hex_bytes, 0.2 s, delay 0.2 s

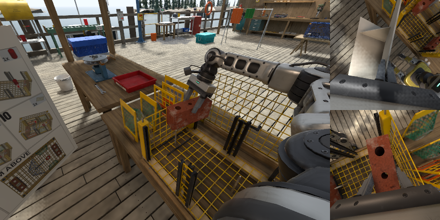R 106 346 505, -37 92 -13, -47 -7 88, 58. L -305 56 76, 10 94 32, 96 0 -28, 3. Base. Head -40 36. Camera 1356, 0 59 81, 100 0 0

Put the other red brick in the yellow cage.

81D8888D183E81572D91A800800800800800800FF9804800800800800
